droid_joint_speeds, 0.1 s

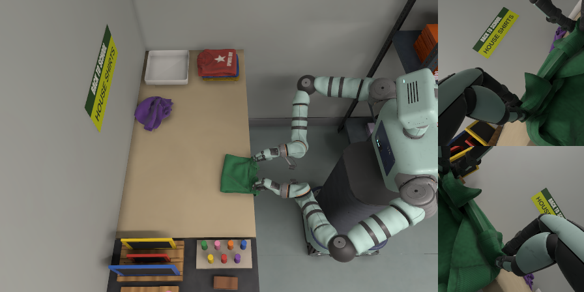R joints 82 42 -98 104 12 -93 134, 603 -73 835, 70 -5 -71, 70 21 68, 1, tips 14 28 105, 16 42 105, 7 41 106. L joints 74 46 -88 104 -2 -75 120, 612 70 839, 71 -5 -71, -66 30 -69, 1, tips 13 -30 106, 18 -43 106, 7 -43 106. Torso joints 187. Base. Camera 755 631 2129, 1 -52 -86, -100 0 -1

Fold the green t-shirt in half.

[0.04, -0.01, 0.00, -0.13, -0.03, 0.15, -0.04, 1.00, 0.000, 0.000, 0.000, 0.000, 0.000, 0.000, 0.000, 0.000, 0.000, 0.03, -0.01, 0.00, -0.08, -0.01, 0.08, -0.01, 1.00, 0.000, 0.000, 0.000, 0.000, 0.000, 0.000, 0.000, 0.000, 0.000, 0.000, 0.000, 0.000, 0.00]
